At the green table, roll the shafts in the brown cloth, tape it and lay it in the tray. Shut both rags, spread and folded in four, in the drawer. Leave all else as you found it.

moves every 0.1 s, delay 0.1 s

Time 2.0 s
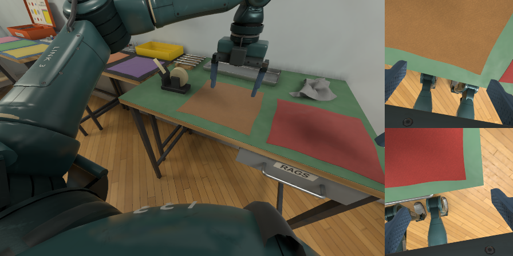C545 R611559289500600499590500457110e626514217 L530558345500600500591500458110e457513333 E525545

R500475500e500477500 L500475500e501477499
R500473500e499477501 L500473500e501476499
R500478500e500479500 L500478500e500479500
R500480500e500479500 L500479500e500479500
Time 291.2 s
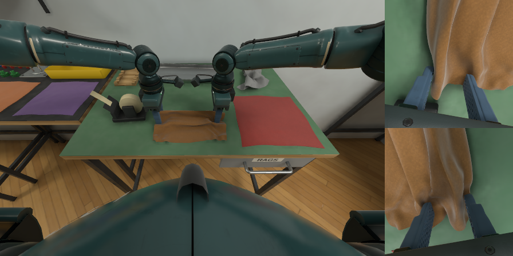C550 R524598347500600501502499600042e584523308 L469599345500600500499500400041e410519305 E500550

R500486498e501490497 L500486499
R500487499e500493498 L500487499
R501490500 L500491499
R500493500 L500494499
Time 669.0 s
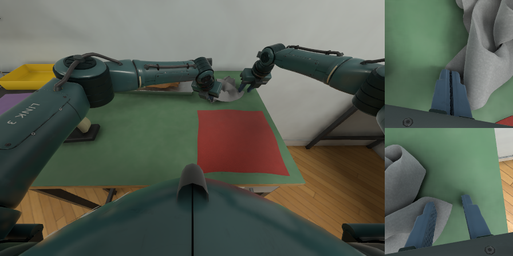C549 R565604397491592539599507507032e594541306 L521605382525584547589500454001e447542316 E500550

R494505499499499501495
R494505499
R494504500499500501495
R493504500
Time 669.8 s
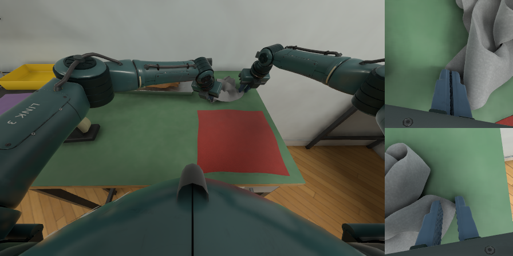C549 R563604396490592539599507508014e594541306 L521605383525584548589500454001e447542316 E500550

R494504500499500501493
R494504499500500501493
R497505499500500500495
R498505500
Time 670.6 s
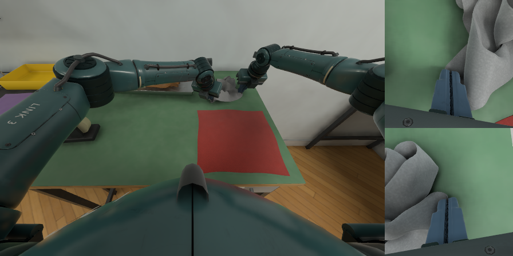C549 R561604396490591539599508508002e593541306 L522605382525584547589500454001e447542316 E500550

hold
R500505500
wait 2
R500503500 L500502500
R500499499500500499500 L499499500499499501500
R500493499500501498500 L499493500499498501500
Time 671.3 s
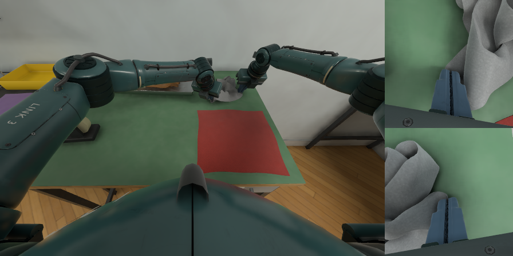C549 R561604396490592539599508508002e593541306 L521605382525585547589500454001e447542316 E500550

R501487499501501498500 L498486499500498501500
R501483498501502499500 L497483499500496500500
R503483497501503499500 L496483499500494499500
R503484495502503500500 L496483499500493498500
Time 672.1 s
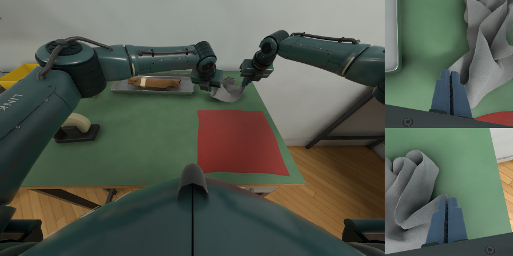C550 R562591393494590543600507500002e599534302 L518592381519584550595497469001e444534315 E500550

R503484494502505501500e508489493 L495484499500491498500e497487498
R504484494502505502500e508489493 L495484498500492498500
R503484494502504501500 L495484498500492497500
R504484494502504501500 L495485499500491497500
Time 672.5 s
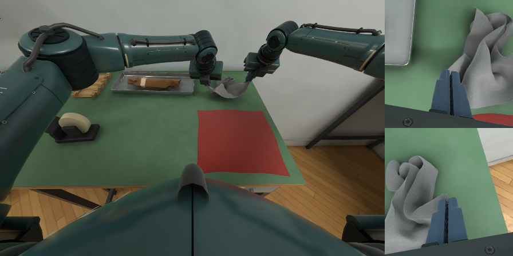C550 R564584390495588547599509493002e603530299 L516585381516583553598493482001e442530315 E500550

R503484494502504501500 L495484499500491498500
R504484493502505502500 L495484499500492498500
R504484493502505502500 L495484499500492497500
R504485494502504501500 L495484499500492497500
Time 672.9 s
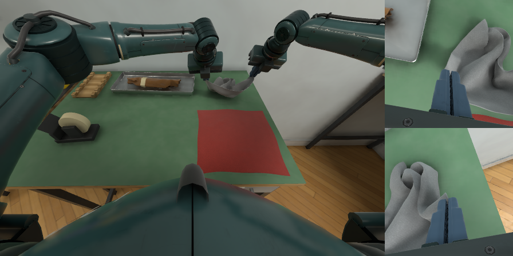C550 R565577387496587550599512487002e607527295 L514578381512583555599489494001e441526314 E500550

R503486495502504501500 L495486498500492498500
R502490496501503501500 L496490499500494499500
R502493497 L498493500501496499500
R501497499500501500500
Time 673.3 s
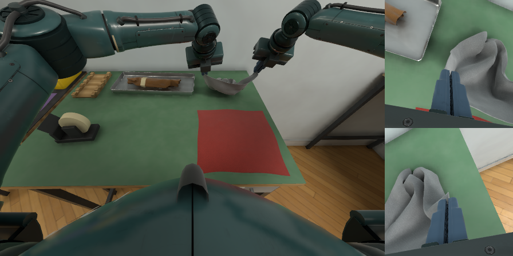C550 R566572385497585552598513483002e608525293 L512572380509582556599486504001e441524314 E500550

R500499500
L500500500
hold
hold
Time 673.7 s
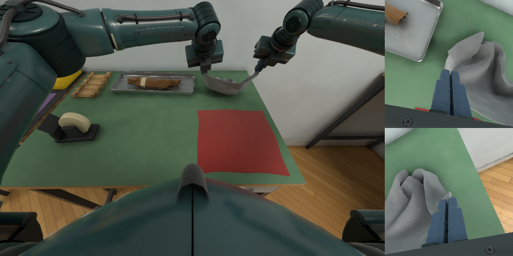C550 R567571385498585552598513482002e608525293 L512572380509582556599486505001e441524314 E500550

hold
hold
R500497500501500500500 L499497500
R500493500502500500500 L499493500501499500500
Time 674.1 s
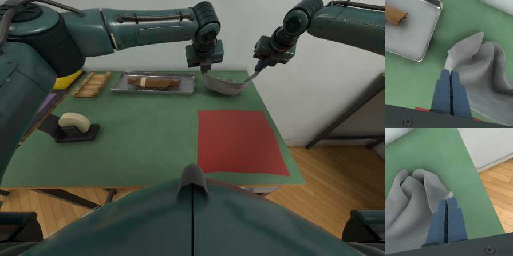C550 R567571385498585552598513483002e608525293 L512571380509582556599486505001e441523314 E500550

R500487500503500501500 L498487500502499499500e498490498
R500482500504501501500 L497483500503498499500
R500479500505501500500 L496479500504498500500
R499479500505500500500e502490495 L496479500504498500500
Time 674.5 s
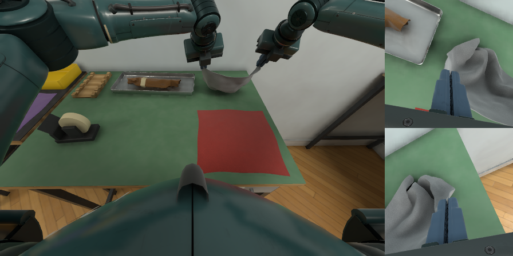C550 R566564385498582557597515483002e610523292 L511565380508580560599485507001e440519313 E500550

R500479500504500500500 L495478501504498499500
R500478500504500500500 L495478501504497499500
R500478499505500501500 L496478501504497500500
R500478499505500501500 L497478500504498500500
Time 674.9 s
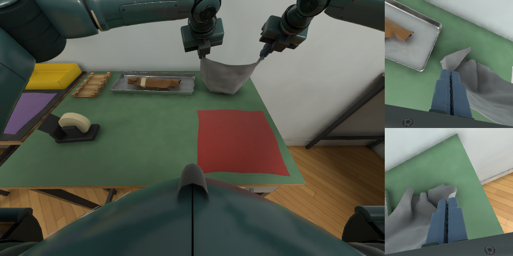C550 R566554385497578563597516484002e611520289 L509555380506576565598484509001e438515311 E500550

R500478500505500500500 L496478500504498499500
R499478500505500500500 L495478501504497499500
R499478500505501500500 L495479501504497500500e499488495
R499479499505501500500 L496479500504498500500e497487494
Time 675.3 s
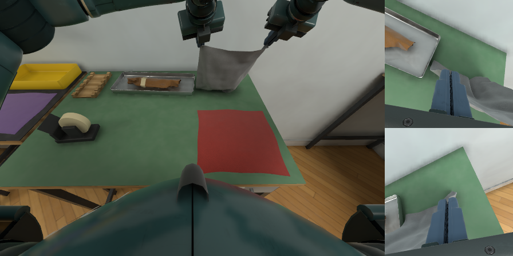C550 R566545385497573568597518485002e611518288 L507545381505572570598482512001e437511310 E500550

R497479498505500500500 L494479499504498500500
R496479498505500501500 L493479498504497500500
R496479498504500501500 L493479497504497500500
R496479498504500500500 L493479497504498500500
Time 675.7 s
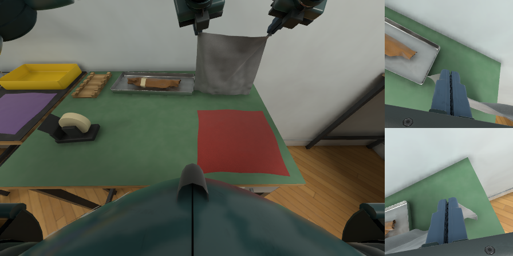C550 R565536384497568573597519486002e612516287 L504536380502567574597481514001e435507308 E500550

R495479497505500500500e499491496 L492479498504498500500
R494479497505500500500 L493479498504497500500
R495479497505500501500 L493479497504497500500
R496479498505500501500 L493479497504497500500e496488493
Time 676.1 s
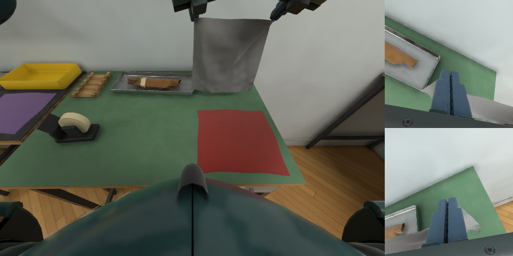C550 R562526382496562578597520488002e611513285 L501527379500563578597480516001e434503305 E500550

R496480498504500500500 L493480498504497500500
R495481498504500500500 L494481498504498500500
R497486498 L495487499503498500500
R498491499502500500500 L497491499502499500500
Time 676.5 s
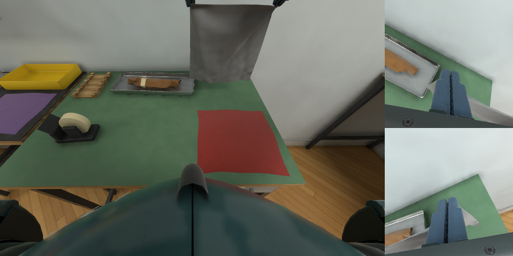C550 R561519382496558581597521489002e611511285 L498520378497558581596479519001e433499303 E500550

L499496499
R500499500
hold
hold
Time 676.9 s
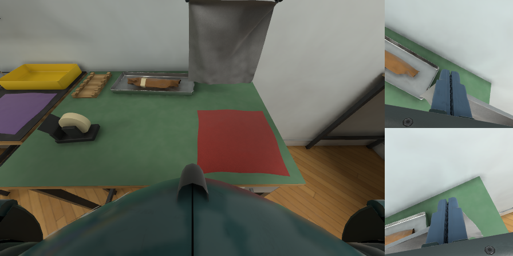C550 R560517381496557582597521490002e611510285 L498518378497558582596479519001e432499303 E500550

hold
hold
hold
hold
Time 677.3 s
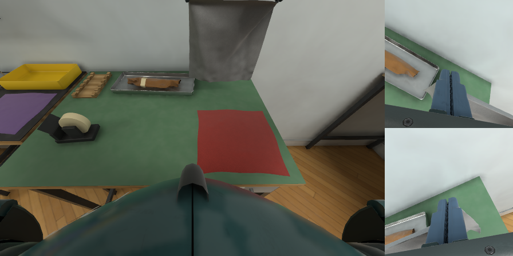C550 R561517381496557582597521490002e611510285 L498519378497558582596479519001e432499303 E500550

hold
hold
hold
hold
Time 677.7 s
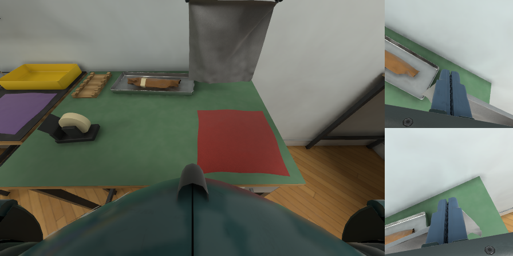C550 R561518381496557582597521490002e611510285 L498519378497558582596479519001e432499303 E500550

hold
hold
hold
hold
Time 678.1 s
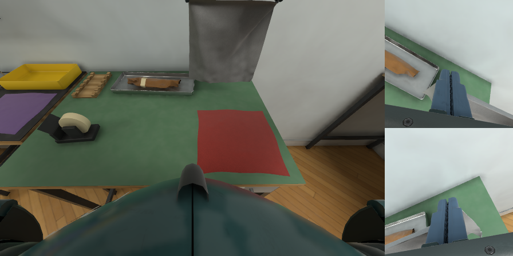C550 R561518381496557582597521490002e611510285 L498519378497558582596479519001e432499303 E500550

hold
hold
hold
hold
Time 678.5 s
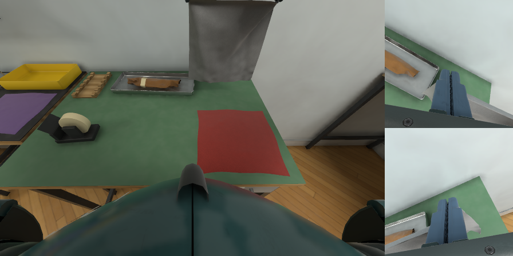C550 R561518381496557582597521490002e611510285 L498519378497558582596479519001e432499303 E500550

hold
hold
hold
hold
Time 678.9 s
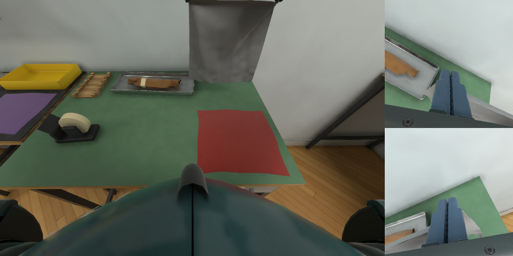C550 R561518381496557582597521490002e611510285 L498519378497558582596479519001e432499303 E500550

hold
B500503500
B500508500
B500514500
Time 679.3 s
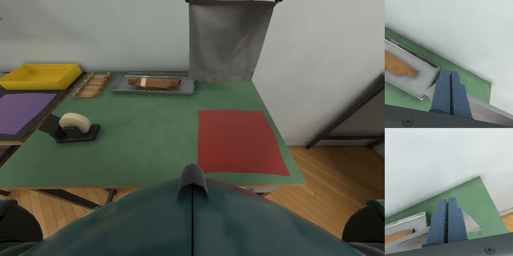C550 R561518381496557582597521490002e610510285 L498519378497558582596479519001e432499303 E500550

B500521500
B501526499
B501530499
B501533499
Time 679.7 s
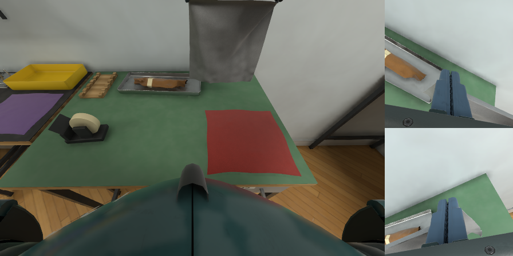C550 R561518381496557582597521490002e611510285 L498519378497558582596479519001e432499303 E500550

B500534500
B500534500
R500500500 B501533499
B501530499
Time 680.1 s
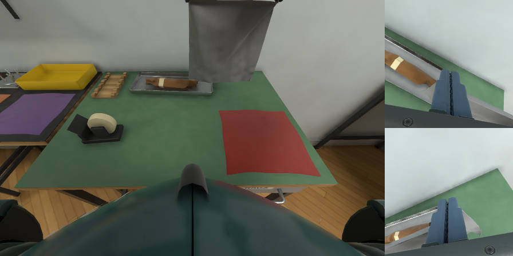C549 R561517381496557582597521490002e611510285 L498518378497558582596479519001e432499303 E500550

B501526500
B500522500
B500516500
B500509500
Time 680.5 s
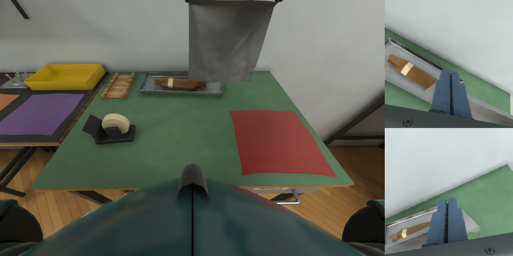C550 R561517381496557582597521490002e611510285 L498519378497558582596479519001e433499303 E500550

hold
hold
hold
hold
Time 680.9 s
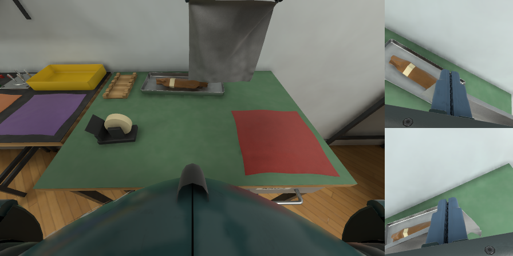C550 R560518381496557582597521490002e611510285 L498519378497558582596479519001e432499303 E500550

hold
hold
hold
hold
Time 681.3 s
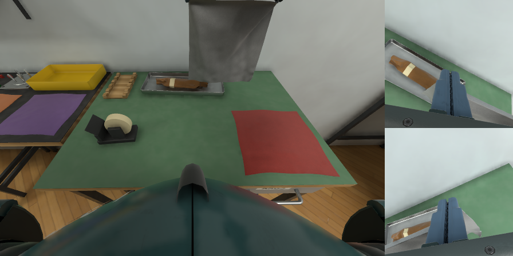C550 R560518381496557582597521490002e611510285 L498519378497558582596479519001e432499303 E500550

hold
hold
hold
R498500500 L498500500
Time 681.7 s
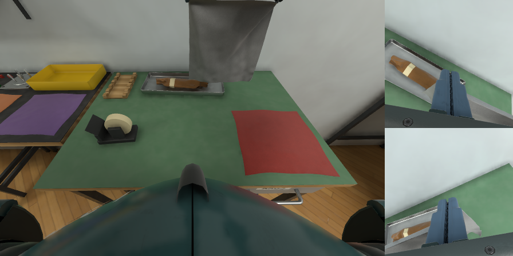C550 R560518381496557582597521490002e611510285 L498519378497558582596479519001e432499303 E500550

R495501499500501501500 L495501500
R490502498499503502500 L489502500499500499500
R486503497498504503500 L484503500
R480504497498505505500 L479504500498501499500
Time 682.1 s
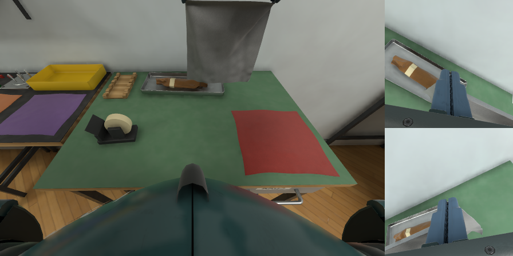C550 R557518381498558581596524486002e609509286 L494519378498558581596478519001e428500303 E500550

R477505496498506506500 L476505500498501499500
R475506496498506505500 L473505500498501499500
R474506496498506505500 L473505499498501499500e474504493
R475507496498506505500 L473506499498501499500e475504492
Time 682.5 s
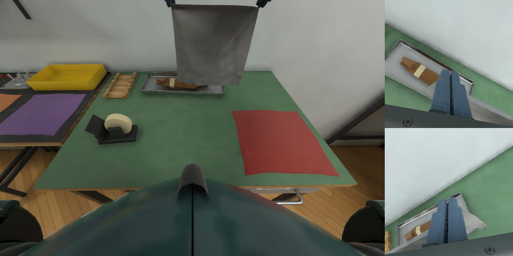C550 R546521379500561580592531477002e603508291 L483522378500561579596477517001e417502301 E500550

R475507496498505505500 L473508499498500499500
R475509498498503504500e484495509 L473510499
R475510499498502503500e484495508 L473510499498499500500
R475510498499502503500 L473510499
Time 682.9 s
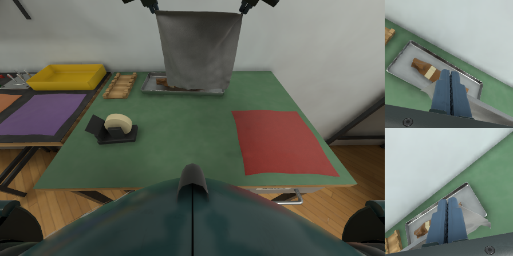C550 R535525378500563578589535471002e596506295 L471525377501563578596477518001e407505298 E500550

R476510498499502502500 L475509499499499500500
R480508499499502502500 L478508500499499499500
R484506499499502502500 L483506500
R490504499 L489505499499500500500
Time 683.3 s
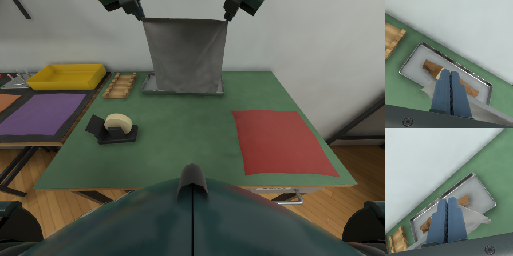C550 R526528378500564577587538468002e589505298 L462529377500564577595476519001e400509295 E500550

R494503500 L493503499
hold
hold
hold
